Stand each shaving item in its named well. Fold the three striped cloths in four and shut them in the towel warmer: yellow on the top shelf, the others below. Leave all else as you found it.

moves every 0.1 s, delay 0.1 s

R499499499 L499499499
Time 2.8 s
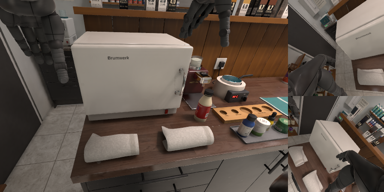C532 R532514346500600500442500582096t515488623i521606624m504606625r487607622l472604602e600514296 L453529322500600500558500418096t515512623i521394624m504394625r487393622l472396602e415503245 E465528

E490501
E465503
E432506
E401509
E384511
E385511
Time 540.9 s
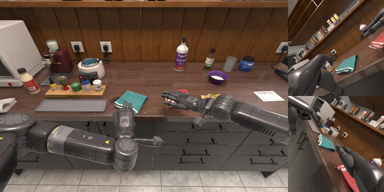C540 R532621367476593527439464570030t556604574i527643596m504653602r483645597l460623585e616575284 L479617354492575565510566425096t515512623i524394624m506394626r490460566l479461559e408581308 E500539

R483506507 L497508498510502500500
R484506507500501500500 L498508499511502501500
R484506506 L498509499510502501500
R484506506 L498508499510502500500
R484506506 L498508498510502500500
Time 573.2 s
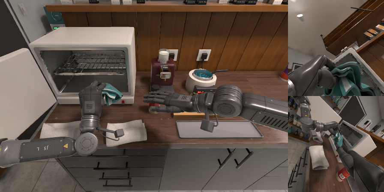C539 R516602343470594518419465548030t556604574i527643597m504653602r482645597l460623585e618564285 L454584366499515599501599485005t515468625i524448626m506447626r490457556l478458551e381582288 E500539

L497500504500499500500
L497499504
L498499504
L498499505
L498500505501499500500
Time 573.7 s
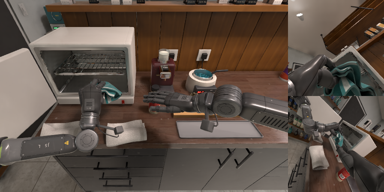C539 R516602343470594518419465548030t556604574i527643597m504653602r482645597l460623585e618564285 L452584369499515599501599485005t515468625i524448626m507447626r490457556l478458551e382582289 E500539

L498500504
L498499504
L497499504
L497499505500499500500
L498499504
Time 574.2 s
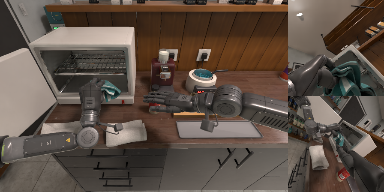C539 R516602343470594518419465548030t556604574i527643597m504653602r482645597l460623585e618564285 L451584372498515599501599485005t515468625i524448626m507447626r490457556l478458551e382582289 E500539

L498499504
L498499504
L497499505500499501500
L498499505
L498500504e502497503
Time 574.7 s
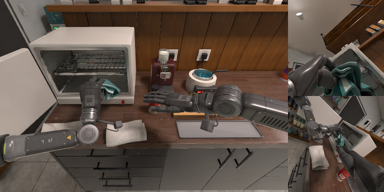C539 R516602343470594518419465548030t556604574i527643597m504653602r482645597l460623585e618564285 L450584375496515599501599485005t515468625i524448626m507447626r490457556l478458551e383582290 E500539

L498500504
L498499504
L499499504500499500500
L499499504
L498500505
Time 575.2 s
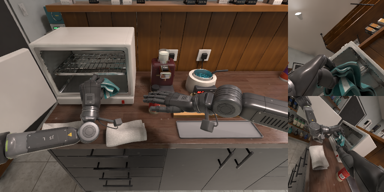C539 R516602343470594518419465548030t556604574i527643597m504653602r482645597l460623585e618564285 L449585377495515599500599485005t515468625i524448626m507447626r490457556l478458551e383582291 E500539

L498500505
L498500504
L498500504
L499500504
L499499505500499500500
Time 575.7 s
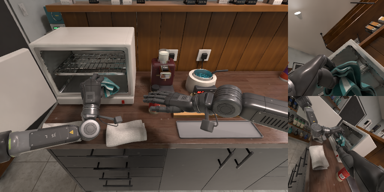C539 R516602343470594518419465548030t556604574i527643597m504653602r482645597l460623585e618564285 L448585380495515599500599485005t515468625i524448626m507447626r490457556l478458551e384582291 E500539

L499499505
L499500504
L499500504
L498500504
L498500505
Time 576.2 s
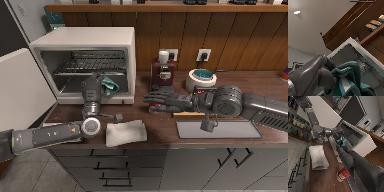C540 R516602343470594518419465548030t556604574i527643597m504653602r482645597l460623585e618564285 L448586383494515599501599485005t515468625i524448626m507447626r490457556l478458551e385582292 E500539

L499500505501499500500
L500500505
L499500505
L499500504
L499500503
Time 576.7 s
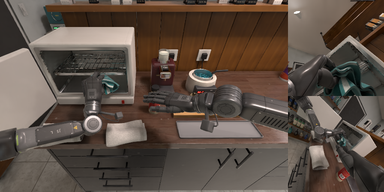C540 R516602343470594518419465548030t556604574i527643597m504653602r482645597l460623585e618564285 L447586386493515599501599485005t515468625i524448626m507447626r490457556l478458551e387583294 E500539

L499499502e502497503
hold
hold
L500499499
L500499499
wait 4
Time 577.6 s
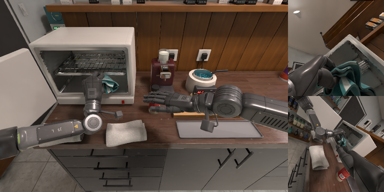C539 R516602343470594518419465548030t556604574i527643597m504653602r482645597l460623585e618564285 L447587388493515599501599485005t515468625i524448626m507447626r490457556l478458551e387582294 E500539

L500500500
L499501501500499500500
L498502501
L497502502
L497503502500499500500
L498503502
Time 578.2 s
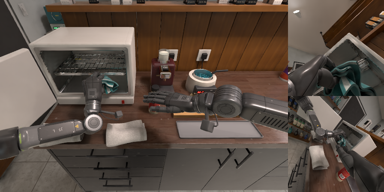C539 R516602343470594518419465548030t556604574i527643597m504653602r482645597l460623585e618564285 L446588389492515599501599485005t515468625i524448626m507447626r490457556l478458551e388583294 E500539

L498503502500499500500
L497503501499499500500
L496504500
L496504500
L496504500
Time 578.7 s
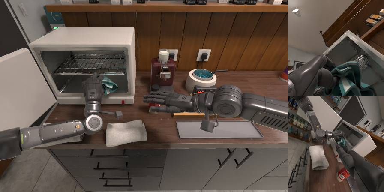C540 R516602343470594518419465548030t556604574i527643597m504653602r482645597l460623585e618564285 L444590390491516598501599484005t515468625i524448626m507447626r490457556l478458551e388584295 E500539

L496503500499499500500
L496503500
L496503500
L496504499
L496504499499500499500
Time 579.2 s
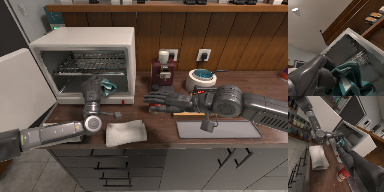C539 R516602343470594518419465548030t556604574i527643597m504653602r482645597l460623585e618564285 L442593391490517598502599483005t515468625i524448626m507447626r490457556l478458551e388584294 E500539

L496503500
L496503500499499500500
L496503500
L497503499
L497503499
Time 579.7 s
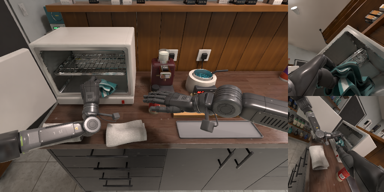C539 R516602343470594518419465548030t556604574i527643597m504653602r482645597l460623585e618564285 L440595391489519598502598482005t515468625i524448626m507447626r490457556l478458551e387585293 E500539

L498502499499500500500
L498501499
hold
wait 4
L500499500
L500500501
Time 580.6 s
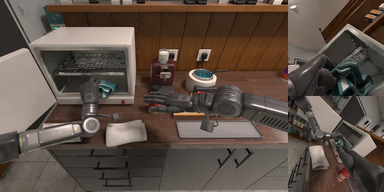C539 R516602343470594518419465548030t556604574i527643597m504653602r482645597l460623585e618564285 L440597391489519597502598481005t515468625i524448626m507447626r490457556l478458551e387585293 E500539

L500501502
L499501503499500500500
L499502503
L499502503499500500500e502497503
L499503504499500500500
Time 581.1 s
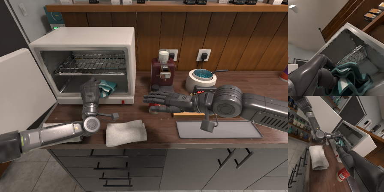C539 R516602343470594518419465548030t556604574i527643597m504653602r482645597l460623585e618564285 L439598393489520597502598480005t515468625i524448626m507447626r490457556l478458551e388586293 E500539

L499501504499500500500
L499502504498500499500
L499502504
L499502504499500500500
L499502504499500500500
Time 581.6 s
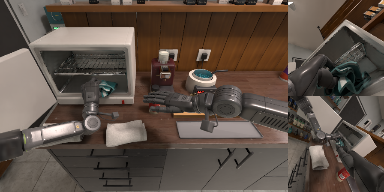C539 R516602343470594518419465548030t556604574i527643597m504653602r482645597l460623585e618564285 L439600395489523597503597477005t515468625i524448626m507447626r490457556l478458551e389585294 E500539

L500502503499500500500
L500501502499500500500
L499501501
L499500501
hold
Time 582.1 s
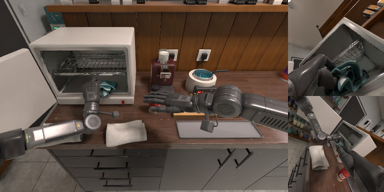C539 R516602343470594518419465548030t556604574i527643597m504653602r482645597l460623585e618564285 L439601397489524596503597476005t515468625i524448626m506447626r490457556l478458551e390586295 E500539

hold
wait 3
L499499497499500500500
L499500495
L499500494
L500500493499500500500
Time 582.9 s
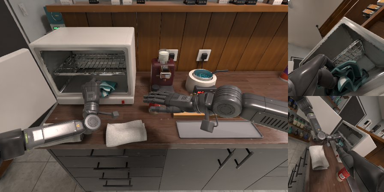C539 R516602343470594518419465548030t556604574i527643597m504653602r482645597l460623585e618564285 L438601397489525596503597475005t515468625i524448626m506447626r490457556l478458551e389585295 E500539

L500500493
L500500493499500500500
L500500493
L500500493499501500500
L499501494
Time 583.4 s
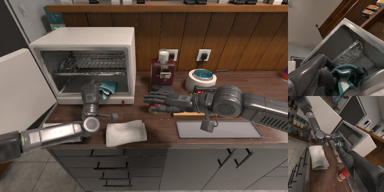C539 R516602343470594518419465548030t556604574i527643597m504653602r482645597l460623585e618564285 L438602394489526596503596474005t515468625i524448626m506447626r490457556l478458551e388586293 E500539

L499501494499500500500
L500501493499500500500
L500501493498500500500
L500501494
L500501494498501500500
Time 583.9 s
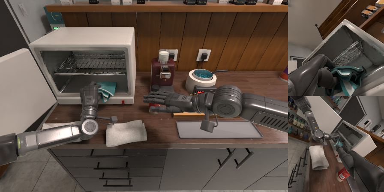C539 R516602343470594518419465548030t556604574i527643597m504653602r482645597l460623585e618564285 L438603391490529595503596472005t515468625i524448626m506447626r490457556l478458551e386586292 E500539

L500502494498501499500
L500503494498500499500
L500502494498500500500
L500502495498500500500e497496500
L500502495498500500500
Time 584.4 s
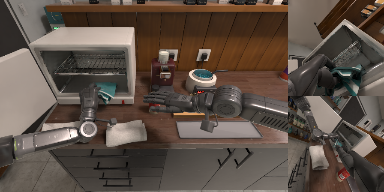C539 R516602343470594518419465548030t556604574i527643597m504653602r482645597l460623585e618564285 L438605388491532594503595468005t515468625i524448626m506447626r490457556l478458551e384586290 E500539

L500502495498500500500
L499501495
L499501496499500500500
hold
hold
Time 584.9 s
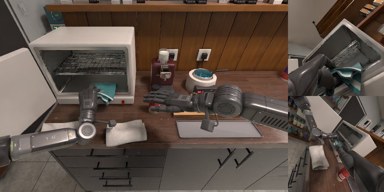C540 R516602343470594518419465548030t556604574i527643597m504653602r482645597l460623585e618564285 L438606386491534593503594466005t515468625i524448626m506448626r490457556l478458551e383584290 E500539

L501499499
hold
hold
L500498500
L500498502500501500500
L500499504
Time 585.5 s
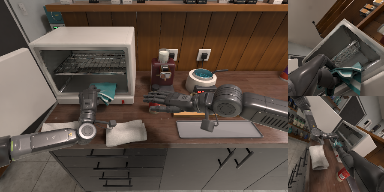C540 R516602343470594518419465548030t556604574i527643597m504653602r482645597l460623585e618564285 L438606386491535593503594466005t515468625i524448626m506448626r490457556l478458551e383584290 E500539

L500499505
L501499505
L501499505
L500499504
L500499504500501500500
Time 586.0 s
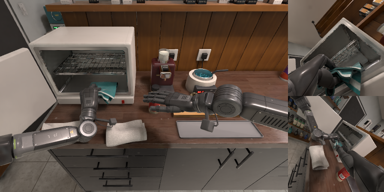C540 R516602343470594518419465548030t556604574i527643597m504653602r482645597l460623585e618564285 L439606389492535593503594466005t515468625i524448626m506448626r490457556l478458551e385585291 E500539

L501499505
L501499505
L500499505
L500499505
L500499505
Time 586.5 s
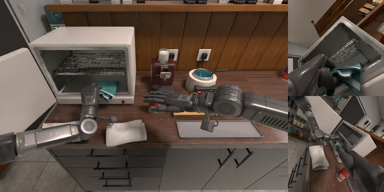C540 R516602343470594518419465548030t556604574i527643597m504653602r482645597l460623585e618564285 L439606392492535594503594466005t515468625i524448626m506448626r490457556l478458551e386585292 E500539

L500499505
L500499505500501500500
L501499505
L501499505
L501499505
